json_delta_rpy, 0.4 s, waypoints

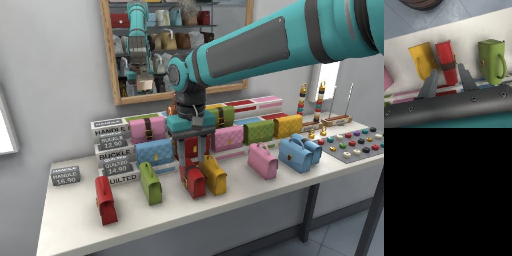R 616 110 94, 0 0 -100, 3 100 0, 42. Base. Camera 77 345 436, 84 -37 -40, -41 -91 -1

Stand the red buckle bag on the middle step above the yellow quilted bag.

{"arm": {"position": {"x": -0.7, "y": -0.1, "z": -39.5}, "rotation": {"roll": 0.0, "pitch": 0.0, "yaw": 0.1}}, "base": {"forward": -0.1, "left": 0.0, "turn_left": 0.0}}
